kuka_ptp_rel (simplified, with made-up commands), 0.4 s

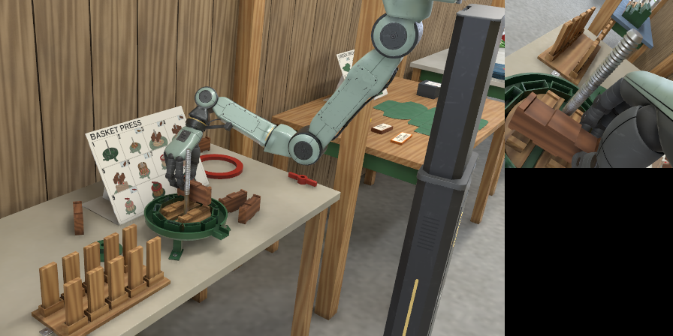R joints -5 23 86 37 -98 -66, 603 170 155, -3 1 -100, 17 99 0, 20, tips 20 35 148, 31 74 150, 9 75 150, -14 51 67. Torso joints 733. Base. Camera -248 1508 930, 39 -83 -41, -89 -45 8

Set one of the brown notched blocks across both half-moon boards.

PTP_REL {A1 -0.14, A2 -0.06, A3 -0.44, A4 -0.08, A5 0.47, A6 -0.19}
GRIP(5.3)
